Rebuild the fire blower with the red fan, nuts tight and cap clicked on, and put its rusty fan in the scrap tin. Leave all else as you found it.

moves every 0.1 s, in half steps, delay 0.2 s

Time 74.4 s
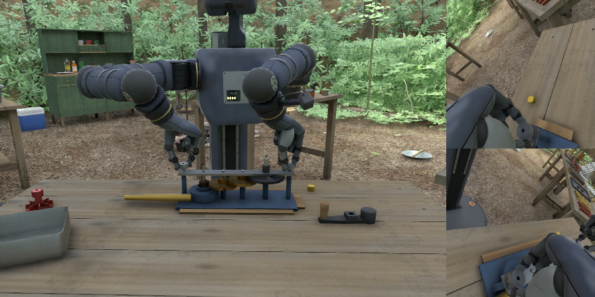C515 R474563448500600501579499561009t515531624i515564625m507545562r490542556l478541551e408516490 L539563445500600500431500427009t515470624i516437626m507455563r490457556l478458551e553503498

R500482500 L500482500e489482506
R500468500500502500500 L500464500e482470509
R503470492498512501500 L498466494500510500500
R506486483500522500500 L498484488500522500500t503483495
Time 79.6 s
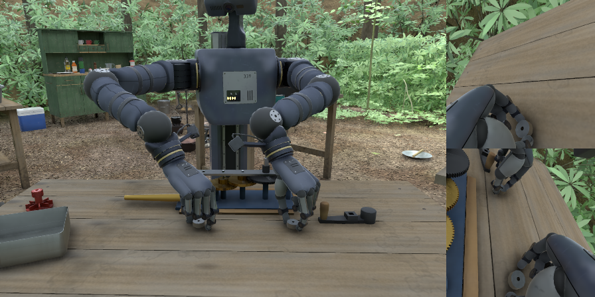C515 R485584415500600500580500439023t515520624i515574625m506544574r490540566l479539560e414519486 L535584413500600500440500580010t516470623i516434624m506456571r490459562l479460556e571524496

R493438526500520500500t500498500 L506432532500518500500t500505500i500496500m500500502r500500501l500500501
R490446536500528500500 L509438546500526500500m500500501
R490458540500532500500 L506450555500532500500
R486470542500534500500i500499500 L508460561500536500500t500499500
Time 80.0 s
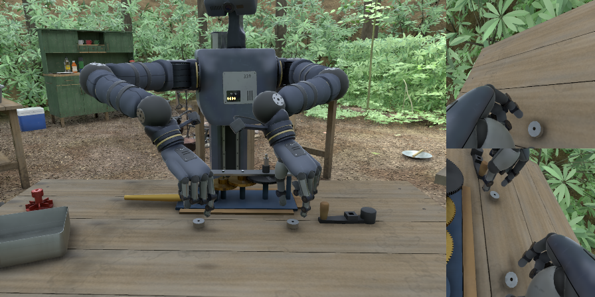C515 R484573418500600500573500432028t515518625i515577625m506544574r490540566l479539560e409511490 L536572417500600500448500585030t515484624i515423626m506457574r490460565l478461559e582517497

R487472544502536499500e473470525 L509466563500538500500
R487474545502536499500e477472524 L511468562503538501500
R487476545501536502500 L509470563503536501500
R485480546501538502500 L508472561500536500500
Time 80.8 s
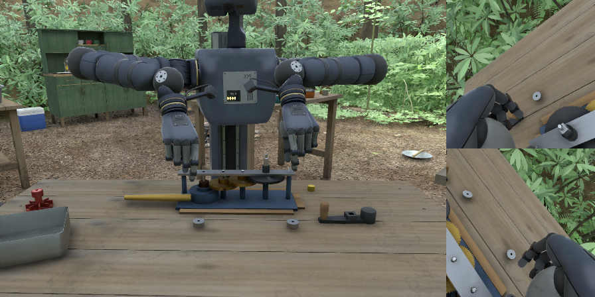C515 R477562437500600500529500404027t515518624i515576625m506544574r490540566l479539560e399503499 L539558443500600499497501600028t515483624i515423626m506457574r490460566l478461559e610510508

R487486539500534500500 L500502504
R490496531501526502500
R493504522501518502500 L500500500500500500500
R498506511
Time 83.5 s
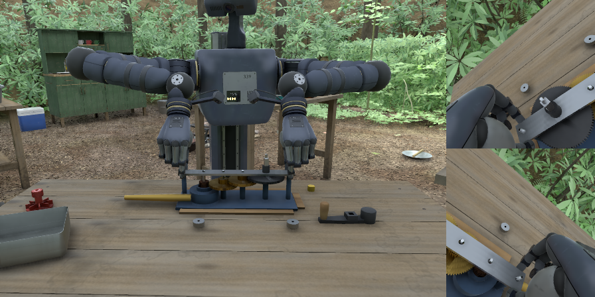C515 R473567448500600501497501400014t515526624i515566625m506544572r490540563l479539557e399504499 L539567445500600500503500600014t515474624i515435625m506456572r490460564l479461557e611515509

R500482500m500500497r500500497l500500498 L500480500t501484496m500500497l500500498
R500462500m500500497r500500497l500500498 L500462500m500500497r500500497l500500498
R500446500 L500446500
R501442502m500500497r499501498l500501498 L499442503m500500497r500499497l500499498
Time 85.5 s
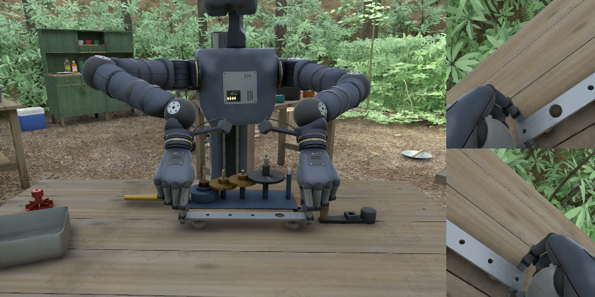C515 R477581415500600501498501400014t515527624i515567625m507545562r490543556l478541551e415511486 L542581413500600501503499600014t515474624i516435625m506455563r490458556l478458551e593524501

Rt500498500i500502500 Lt500502500i500498500r500501500
Rt500497500i500503500 Lt500503500i500497500
Rt500496500i500504500 Lt500504500i500496500
R500500500t500493500i500507500m500499505r500498504l500500503 Lt500507500i500492500m500501505r500500503l501502503
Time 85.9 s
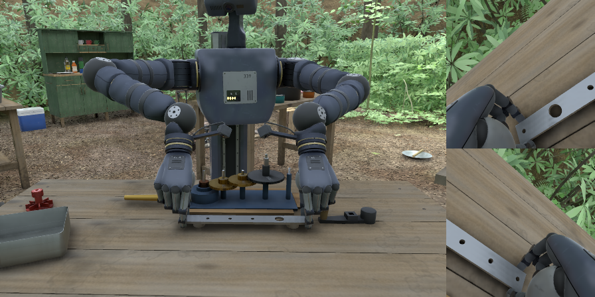C515 R477582415500600501498501400017t514525624i515569625m507545562r490543556l478541551e415511486 L542582413500600500503500600018t515476624i516432626m506455563r490458556l478458551e593525501

Rm500498507l500499503 Lt500505500m500502507r500501503l501503504
Rm500498508r500498506l501498506 Lm500501507r500501507l500501504
Rm500500506 Lm500500506l500501503
Rm500501504r500500504l500500503 Lr500500504
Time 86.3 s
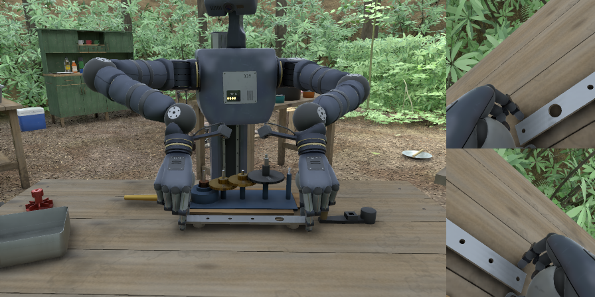C515 R477583415500600501498501400026t514518624i515576625m507543568r490541559l478541554e415511486 L542582413500600500503500600027t515482624i515425626m506457569r490459559l478460554e593525501

Rt501500500m500501503r500500502l500500502 Lr500500502l501500502
Rr500500502 Lm500500501r500500502l501500502
Rr500500502
Rl501500501 Ll500500502
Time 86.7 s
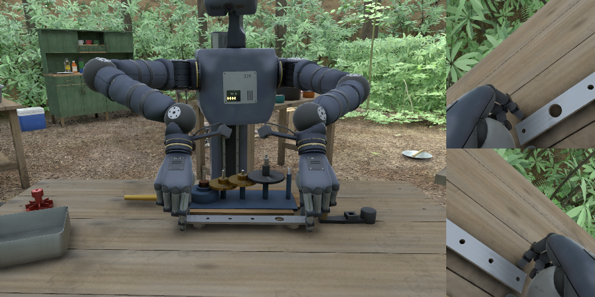C515 R477583415500600501498501400028t515517624i515576625m507544574r490541565l478539559e415511486 L542582413500600500503500600028t515483624i515424626m506457574r490459565l479461558e593525501

R500496500 L500496500
R500482500 L500480500
R500470500 L499462503t500496500i500505500
L492442518t500495500
R500496500 L482432537t500498500i500503499
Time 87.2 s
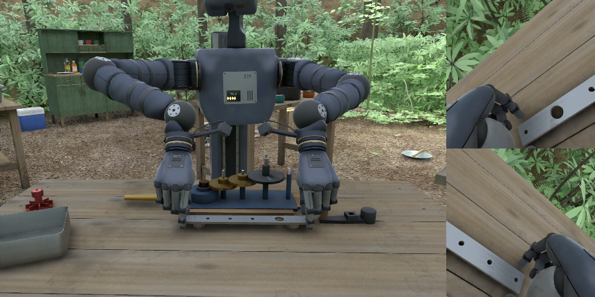C515 R477579415500600501498501400028t515517624i515576625m507544574r490541566l479539560e415510486 L542578413500600500503500600026t515482624i515425626m506457574r490459566l478461559e594522501

R498504501 L470430556t500492499i500507498m500500499r500500499l501500499
L465436571t500499500i500503500m500499500r500500501l501500501
L459440579t500494499i500507499m500500499r500500499l500500499
R501500502 L456442583t500502501i500497501m500500501r500500501l500500501
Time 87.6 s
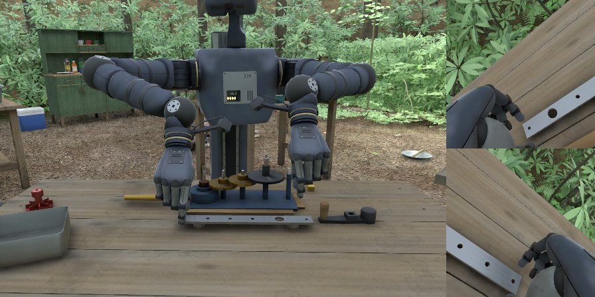C515 R477579415500600501498501400028t515517624i515576625m507544574r490541566l479539560e414510486 L537564424500600500503500600017t515476624i516432625m506457573r490459565l479461559e598514502

L456444583
L461448577
L469468561t500501500i499498500
L480488542
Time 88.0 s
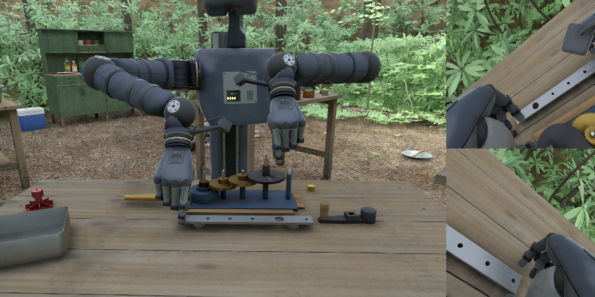C515 R477579415500600501498501400028t515517624i515576625m507544574r490541566l479539560e414510486 L528552441500600500503500600020t515478625i516429626m506457574r490459566l479461560e600507504

L489498521
hold
hold
hold
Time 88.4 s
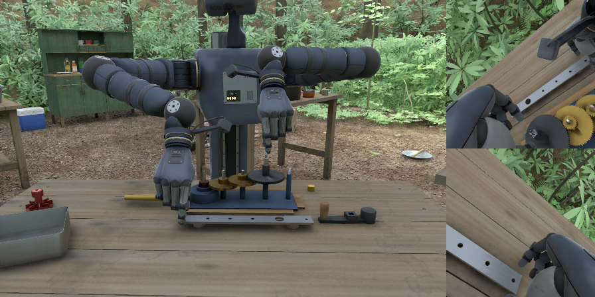C515 R477579415500600501498501400028t515517624i515576625m507544574r490541566l479539560e414510486 L525551446500600500503500600020t515478625i515429625m506457574r490459566l479461560e600505504

L500520500
L499538498
L499550498
L499550498t500495500i500504500
L498540501t500494500i500505500
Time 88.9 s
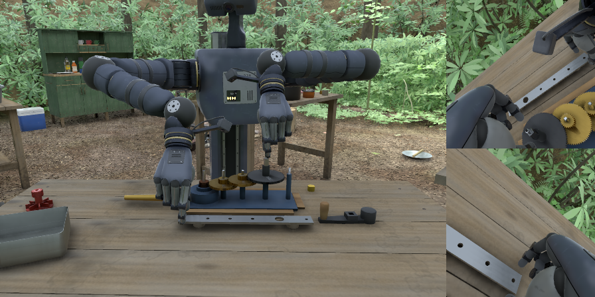C515 R477579415500600501498501400028t515517624i515576625m507544574r490541566l479539560e414510486 L524556446500600500503500600020t515478625i515429625m506457574r490459566l479461560e600509503

L498526501t500494500i500505500
L501514502t500495500i500506500
R500500500 Lt500495500i500505500
Lt500496500i501506500
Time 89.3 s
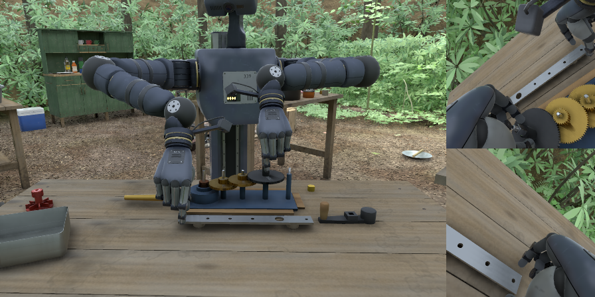C515 R477579415500600501498501400028t515517624i515576625m507544574r490541566l479539560e414510486 L524564446500600500503500600012t515472625i515433626m506457574r490459566l479461560e600512503

L500498500t500495500i501506500
Lt500499500i500502500
Lt500492497i501507497m500500499r500500499l500500499
Lt501485495i502514495m500500497r500500497l500500497
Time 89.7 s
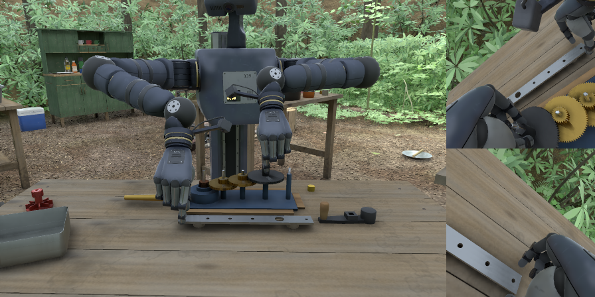C515 R477579415500600501498501400028t515517624i515576625m507544574r490541566l479539560e414510486 L524564446500600500503500600006t515469625i516438626m506457574r490459566l479461560e600512503

Rt500497501i501505501m499500504 Lt502480493i503518493l501500497
Rt500488502i503514502m499505523 Lm500500497r500500497
Rt500478500i505523500m498525542 Lm500500497r500500497l501499498
Rt500476498i506522498m497548542 Li503518493m500500497l500500498
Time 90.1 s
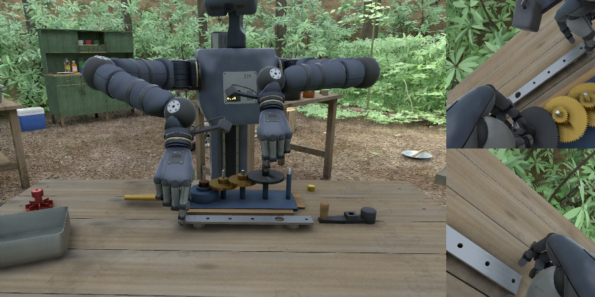C515 R477579415500600501498501400036t515513625i516583627m507544583r490541566l479539560e414510486 L524564446500600501503500600004t515467624i516440625m507456571r490460563l479461557e600512503

Rt500483497i506514497m500551524 Lm500500497r500500497l500500498
Rm503538507 Lm500500497l500500498
Lm500500497r500499497l500499498
hold
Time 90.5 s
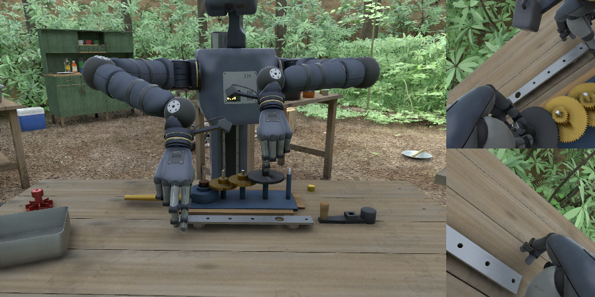C515 R477579415500600501498501400096t515489623i523605624m505599625r490541566l479539560e414510486 L524564446500600500503500600004t515467624i516440625m507456567r490460560l479460554e600512503

Rm501502500 Lm500500497r500499498l500499498
hold
Lm500499498r500499498
Rt500506501i500496501m500497500
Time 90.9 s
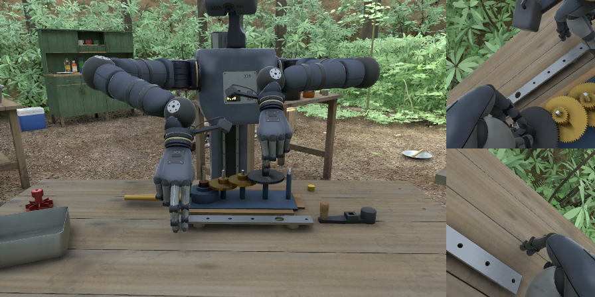C515 R477579415500600501498501400096t515488623i524606624m506606625r490541566l479539560e414510486 L524564446500600500503500600004t515467624i516440625m507456564r490459557l478459552e600512503

Rt500516501i500485501m500489500 L500486500
Rt500516501i500485501m500488500 L500470500
Rt500513500i500489500m500488500 L500458500
Rt500514500i500489500m500488500 L503452501
Rt500515500i500489500m500488500 L523456498
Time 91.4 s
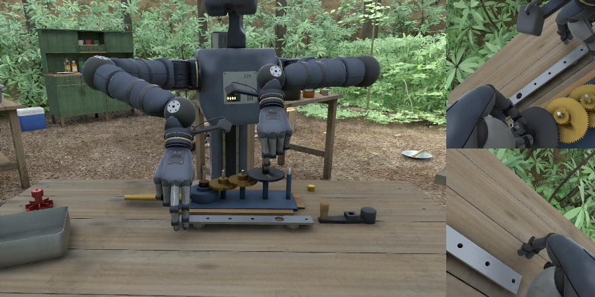C515 R477579415500600501498501400074t515504624i524591626m506595625r490541566l479539560e414510486 L524560446500600500503500600005t515467624i516440625m507455563r490458556l478459551e600510503

R500498500t500507500i500489500m500488500 L551466494
Rt500503500i500495500m500489500 L581488493
Rt500502500i500495500m500495500 L599504490
Rm500496500 L607516489
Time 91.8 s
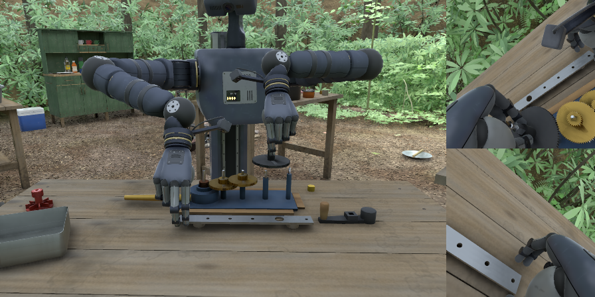C515 R477579415500600501498501400047t515517624i524577626m506580625r490541566l479539560e414510486 L531553445500600500503500600005t515467624i516440625m507455563r490458556l478459551e607507507

L605520490
L599528490
Rt500504499i500498499m500498499 L589538492
Rt500501500i500500499m500499500 L568552494
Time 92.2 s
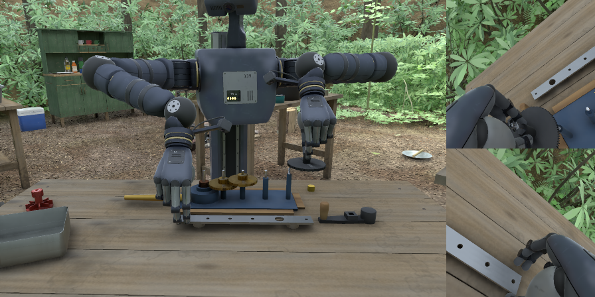C515 R477579415500600501498501400040t515519624i524574626m506574625r490541566l479539560e414510486 L554557443500600500503500600005t515467624i516440625m507455563r490458556l478459551e622511517

Ri500501500 L543566495
Rm500501501 L520572497
Rm500501500 L504570500
L499550503
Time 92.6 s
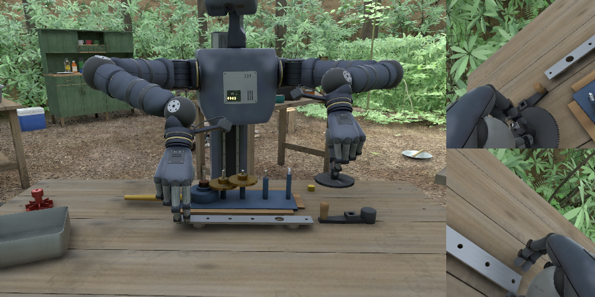C515 R477579415500600501498501400039t515520624i524574625m506573625r490541566l479539560e414510486 L567569442500600501503499600005t515467624i516440625m507455563r490458556l478459551e627518522

L499532503t502484495i502515495r500499499l500499500
L498516501t501493498i501506498
Lt500501500i500499500r500501500l500501500
Lt500502500i500498500r500501500l500501500
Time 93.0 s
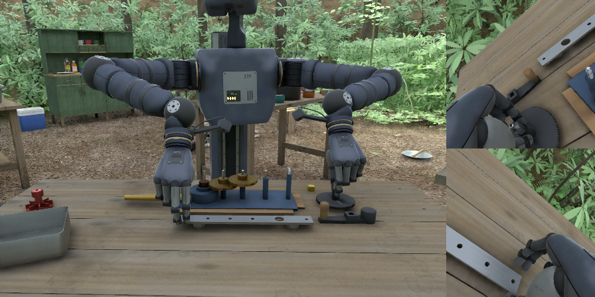C515 R477579415500600501498501400039t515520624i524574625m506574625r490541566l479539560e414510486 L567580442500600501503499600005t515467624i515440625m507455563r490457556l478458551e626522522

Lt500503500i500498500
Lt500504500i500497500
Lt500508500i499492500m500502503r500502502l500500502
Lm500502505r500501506l501501503
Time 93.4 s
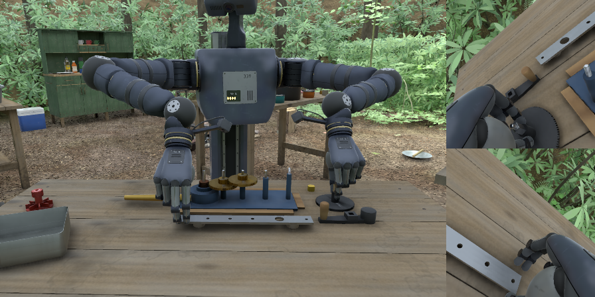C515 R477579415500600501498501400039t515520624i524574625m506574625r490541566l479539560e414510486 L567580442500600500503500600010t515471624i515436625m507455563r490458556l478459551e626522522

Li500495500m500502507r500501505l501502504
Lm499500506l501501505
Lm499499505r499499504
Lm500500503r500500504l500500504
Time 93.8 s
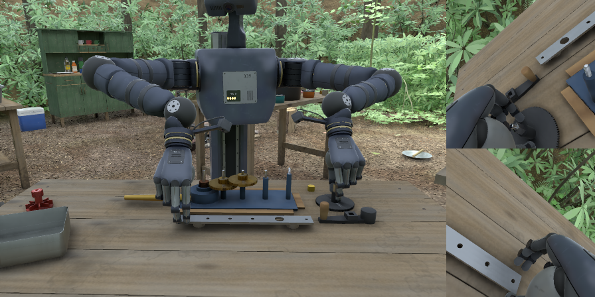C515 R477579415500600501498501400039t515520624i524574625m506574625r490541566l479539560e414510486 L567580442500600500503500600019t515477624i515429626m507458570r490460561l479461556e626522522

Lm500499503r500500502l500500502
Lm500499503r500500502
hold
Lm500499502r500500501
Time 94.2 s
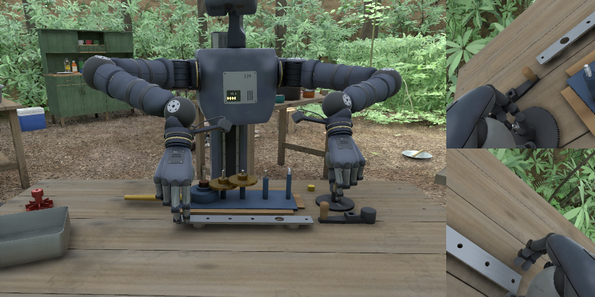C515 R477579415500600501498501400039t515520624i524574625m506574625r490541566l479539560e414510486 L567580442500600500503500600020t515478624i515428626m506457574r490460565l478461559e626522522

Lm500499500
Lm500500499
R500496500 L500488500
R501490502 L500474500
R507474506 L500458500
R514456514e503474501 L503452501
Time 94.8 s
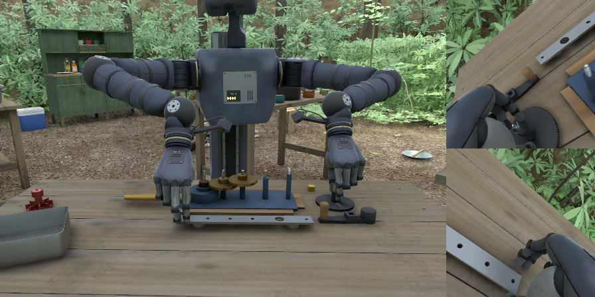C515 R477579415500600501498501400039t515520624i524574625m506574625r490541566l479539560e414510487 L567578442500600500503500600020t515478624i515429626m506456574r490460566l478461559e626521522

R530448529 L517468504
R547452544 L533498507
R562462556 L530530506
R568472560 L513552501
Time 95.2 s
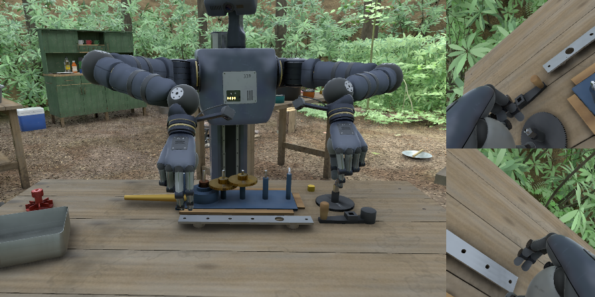C515 R482570419500600501498501400039t515520624i524574625m506574625r490541566l479539560e415505487 L569571442500600500503500600020t515478624i515429626m506456574r490460566l478461559e629518524

R569480564e535480485 L504542499
R572484565e543476484
R570486566500502500500
R566488563
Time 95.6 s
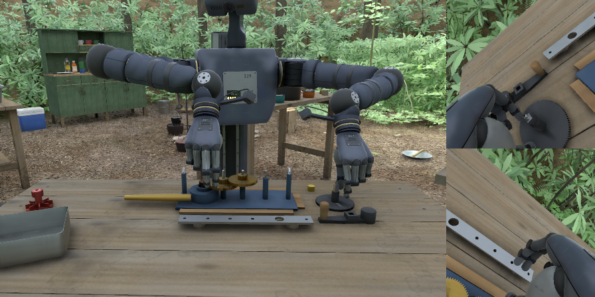C515 R496564433500600500498500400039t515520624i524574625m506574625r490541566l479539560e422500484 L572579443500600501503499600020t515478624i515429626m506456574r490460566l478461559e629521525

R553488549
R536492533
R520496518 L498500501
hold
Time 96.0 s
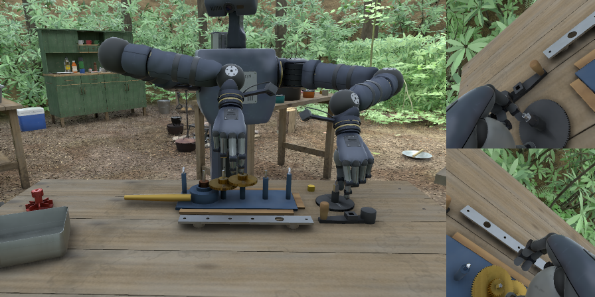C515 R508562445500600500497500400039t515520624i524574625m506574625r490541566l479539560e430498481 L572579443500600500503500600020t515478624i515429626m506456574r490460566l478461559e629522525

hold
hold
hold
R501512502
R501524502 L500500500
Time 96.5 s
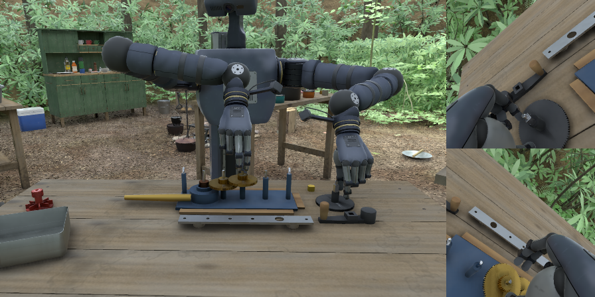C515 R510561446500600500497500400039t515520624i524574625m506574625r490541566l479539560e431498481 L572579443500600500503500600020t515478624i515429626m506456574r490460566l478461559e629522525

R501530502e503508497
R501528502t500504500i500496500m500496500
R501522502t500512500i500488500m500488500
R501516502t500512500i500488500m500488500
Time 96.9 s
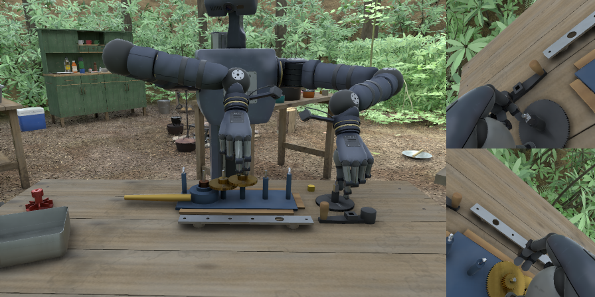C515 R510566447500600501497501400039t515520624i524574625m506574625r490541566l479539560e432500480 L572579443500600500503500600020t515478624i515429626m506456574r490460566l478461559e629522525

R500510500t500511500i500488500m500488500
Rt500501499i500499499m500499499
Rt501508497i499498498m500498498r500500498l500500498
Rt502515494i499495497m500495496r500500497
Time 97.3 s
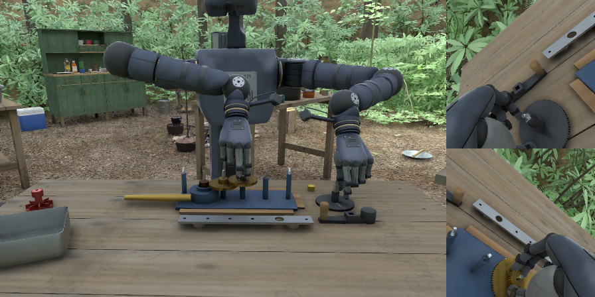C515 R510569447500600500497500400017t515530625i524562626m506562626r490541566l479539560e432501480 L572579443500600500503500600020t515478624i515429626m506456574r490460566l478461559e629522525

Rt502517495i499493498m500493497r500500497l501500497
Ri499491498m499492497r500500497
Rr500500497l501501498
Rr500500497l500500498
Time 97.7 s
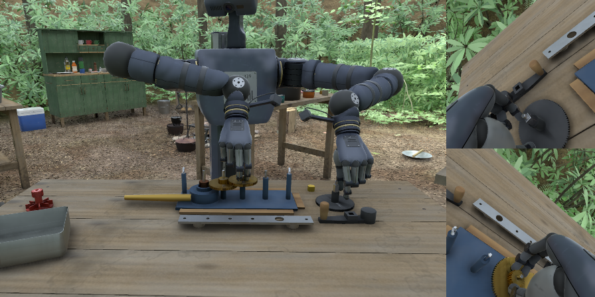C515 R510569447500600501497501400016t515532624i524563625m506562624r490541563l479539557e432502480 L572579443500600500503500600020t515478624i515429626m506456574r490460566l478461559e629522525

Rl500500498
R497498499r500501497l500500498
hold
Rt501516495i498492497m501494498r500501498l500501498
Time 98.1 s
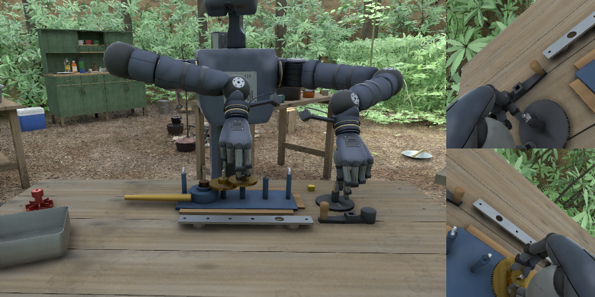C515 R510569447500600500497500400015t515532624i524562625m505562624r490541560l479540554e432502480 L572579443500600500503500600020t515478624i515429626m506456574r490460566l478461559e629522525

hold
Rr500501498l500501498
Lt500501500i500498500
Lt500508501i501490501m499499511
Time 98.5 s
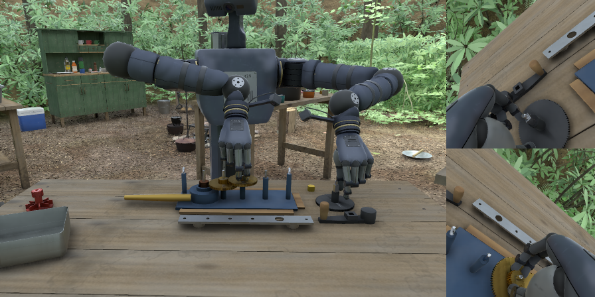C515 R510569447500600501497501400015t515532624i524562625m506562625r490542557l478541552e432502480 L572579443500600500503500600020t515478624i515429626m506456574r490460566l478461559e629522525

Lt500520501i504478501m498486534
Lt500529499i503475500m498464546
Lt500526498i506478498m500443536
Li505488497m502456514
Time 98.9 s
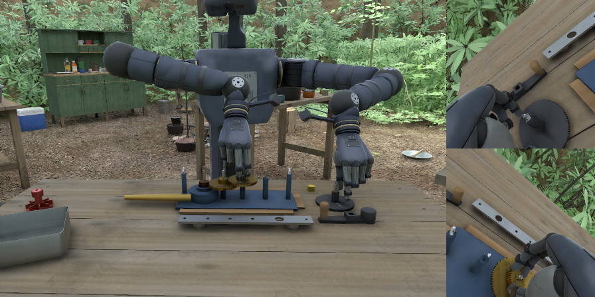C515 R510569447500600501497501400015t515532624i524562625m507562625r490542556l478541551e432502480 L572579443500600500503500600046t515492626i518411627m505450601r490460566l478461559e629522525

Lm502473501
Li502497499m501490499
hold
hold
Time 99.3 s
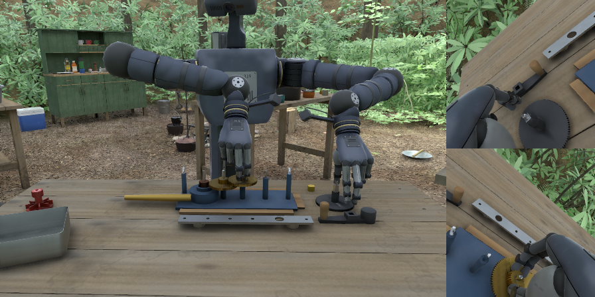C515 R510569447500600501497501400015t515532624i524562625m507562625r490542556l478541551e432502480 L572579443500600500503500600096t515512623i523398626m506396625r490460566l478461559e629522525

hold
hold
R500480500 Lt500493502i500504500m500505500
R500458500 Li500504500
R500444500 Li500503500m500505500
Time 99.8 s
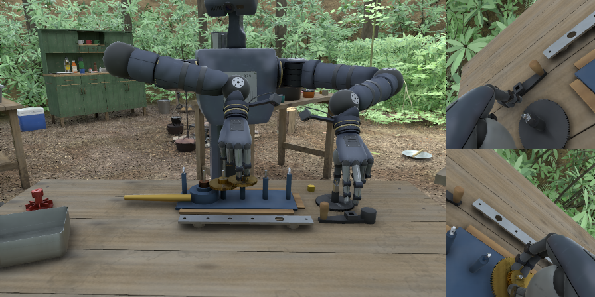C515 R510569447500600501497501400015t515532624i524562625m507562625r490542556l478541551e432501480 L572579443500600500503500600096t515512623i524397625m506394625r490460566l478461559e629522525

R500444496 Lm500504500
R498466473e500482504 Lt500499500i500497498
R497490446e504498499 Li500494498m500501500
R496514422e510516492 Lt500495501m500502500
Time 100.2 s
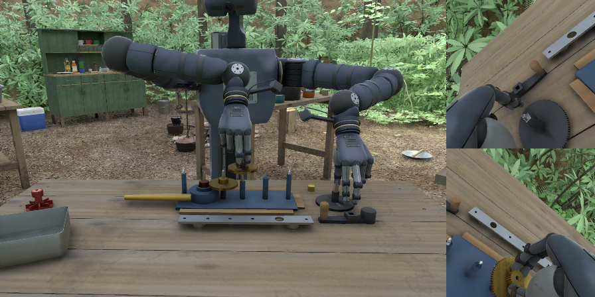C515 R510558446500600500497500400015t515532624i524562625m507562625r490542556l478541551e431497481 L572579443500600500503500600087t515505625i523405627m506401625r490460566l478461559e629522525

R496528410e519524488 Lt500499500i501494498m501500500
R496536403e525530486 L500500500t500501500i501497498
R496536403e527528488 Li501497498m500499500
R496536403e536528487 Li500497498
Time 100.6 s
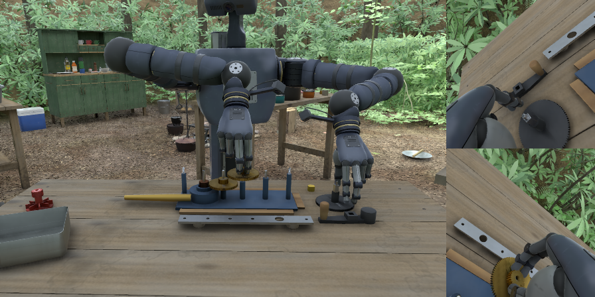C515 R509562429500600501497501400015t515532624i524562625m507562625r490542556l478541551e435501479 L572579443500600500503500600085t515503625i523404627m506402625r490460566l478461559e629521525

R494536404 Li500496498
R495538408 Li500496498
R496540416 Lt500497500i500493498m500502500
R496546439 Lt501490501i500496499m500506500r500500498l501500499
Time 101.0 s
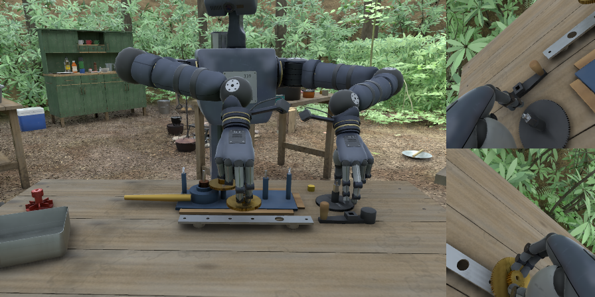C515 R508570408500600501497501400015t515532624i524562625m507562625r490542556l478541551e444508476 L572579443500600500503500600087t515505625i523405627m506401625r490460566l478461559e629521525

R499548464 Lt501483502i500501500m500509500r500500497l501500497
R501540485 Lt500504499i501499498m500498500r500500501l500500501
R501528497t501512496i499494498m499495498r500501500 Li501498498
R500512500t500504499i500498499m500498499r500501500 Li501496498m500494500l500500502
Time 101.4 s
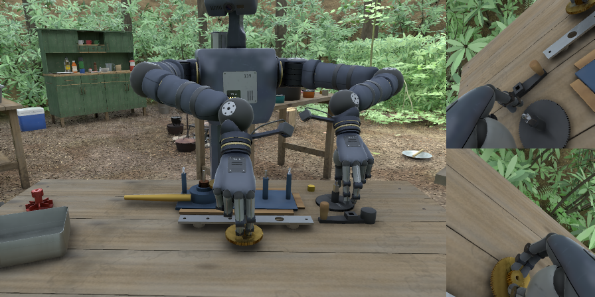C515 R508580396500600501497501400015t515532624i524563625m507562625r490542556l478541551e451516475 L572579443500600500503500600071t516493626i523406628m506408625r490460564l479461557e629521525

Rt500499500i500501500m500501500r500499500 Li500498499
Rt500498500i500502500m501502500r500499500
Rt500497500i500503500m500503500
Rt500496500i500504500m500504500
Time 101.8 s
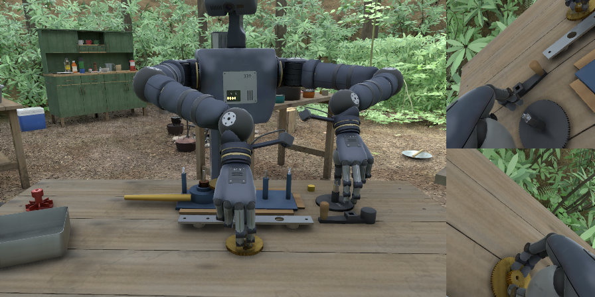C515 R508583396500600500497500400018t515530624i524564625m506563625r490542556l478541551e451517475 L572579443500600500503500600088t515504624i524402625m506402625r490460566l479461560e629521525

Rt500491500i500508500m500510500r500500503l500500503
Rm500508500r500499503l500499503
Ri499505500r500499507l501498506
Rl500499503
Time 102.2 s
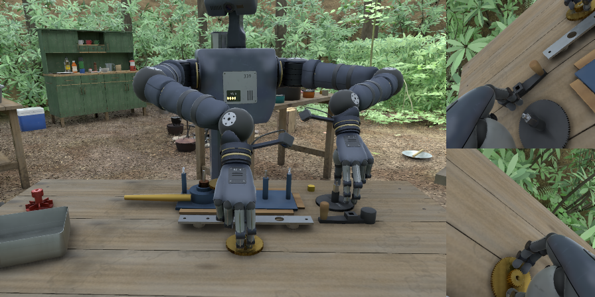C515 R508583396500600500497500400035t515522624i524572625m507572625r490542558l478541553e451517475 L572579443500600500503500600088t515505624i524402625m506402625r490460566l479461560e629521525

Rl500500503
Rr500500502l500500502
Rr500500502
Rl501500501
Rl501500501
